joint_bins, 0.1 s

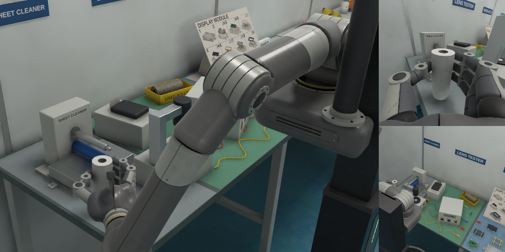R joints -90 84 -17 73 -90 107 -151, 411 434 124, 85 -53 0, -53 -85 -4, 43, tips 0 -33 175, 30 33 178, 0 33 178, -30 33 178. Torso joints 865. Base. Camera -319 1040 769, 53 -70 -47, -78 -62 3

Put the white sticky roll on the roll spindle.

130 129 127 122 134 138 134 47 128 128 128 128 128 128 128 128 128 128 128 128 128 128 128 128
